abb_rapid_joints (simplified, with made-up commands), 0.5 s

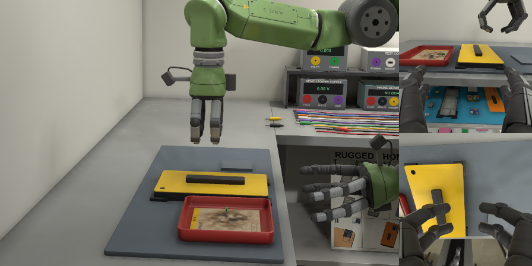R joints -12 -13 67 45 138 124 -120, 499 -104 86, 0 1 -100, -1 -100 -1, 42, tips 19 -30 131, 18 28 130, -18 29 130, -18 -28 130. L joints -98 -18 1 84 64 115 -14, 302 4 27, 99 1 -17, 1 -100 0, 126, tips 18 74 147, 18 -74 147, -18 -74 146, -18 74 147. Torso joints 768. Base. Camera 428 1026 379, 7 -97 -24, -100 -8 1
T_ROB_R: MoveAbsJ [-12.2,-12.8,67.2,45.4,137.7,123.7,-120.1], v10, fine, tool0;
T_ROB_R: g_MoveTo 41.9;
T_ROB_R: Set_thumb [18.6,-29.6,130.5];
T_ROB_R: Set_index [18.4,28.4,129.8];
T_ROB_R: Set_middle [-18.4,28.6,130.0];
T_ROB_R: Set_ring [-18.4,-28.4,130.3];
T_ROB_L: MoveAbsJ [-97.5,-18.3,0.8,84.2,64.2,114.5,-13.8], v10, fine, tool0;
T_ROB_L: g_MoveTo 126.1;
T_ROB_L: Set_thumb [18.4,73.6,147.0];
T_ROB_L: Set_index [18.4,-74.1,146.7];
T_ROB_L: Set_middle [-18.4,-73.9,146.2];
T_ROB_L: Set_ring [-18.4,74.2,146.6];
Set_torso [768.1];
Set_base [0.0,0.0,0.0];

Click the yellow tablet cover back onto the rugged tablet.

T_ROB_R: MoveAbsJ [-3.2,-17.7,73.7,45.9,134.8,127.9,-131.8], v150, fine, tool0;
T_ROB_R: g_MoveTo 43.2;
T_ROB_R: Set_thumb [18.5,-30.2,130.6];
T_ROB_R: Set_index [18.4,29.6,130.8];
T_ROB_R: Set_middle [-18.4,29.8,131.0];
T_ROB_R: Set_ring [-18.4,-29.4,130.2];
T_ROB_L: MoveAbsJ [-97.5,-18.3,0.9,84.2,64.2,114.5,-13.7], v10, fine, tool0;
T_ROB_L: Set_index [18.4,-73.6,146.9];
T_ROB_L: Set_middle [-18.4,-73.6,146.3];
T_ROB_L: Set_ring [-18.4,73.8,147.1];
Set_base [0.1,0.0,0.0];
